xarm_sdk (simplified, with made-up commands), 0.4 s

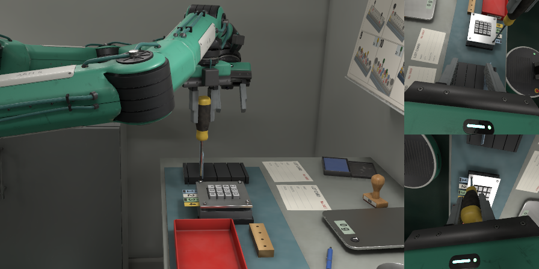R 603 75 215, 0 -2 -100, 95 32 -1, 29. L 689 224 197, -1 -70 -72, -100 1 0, 52. Base. Camera 485 -1105 559, 10 95 -31, 100 -9 3
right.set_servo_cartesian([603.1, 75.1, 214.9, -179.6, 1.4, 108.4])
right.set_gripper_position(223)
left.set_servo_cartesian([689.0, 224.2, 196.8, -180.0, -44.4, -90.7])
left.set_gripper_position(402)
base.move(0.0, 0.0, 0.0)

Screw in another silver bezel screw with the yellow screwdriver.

right.set_servo_cartesian([603.3, 74.0, 212.9, -180.2, 1.8, 52.5])
right.set_gripper_position(149)
left.set_servo_cartesian([689.4, 224.2, 196.7, -180.0, -44.3, -90.6])
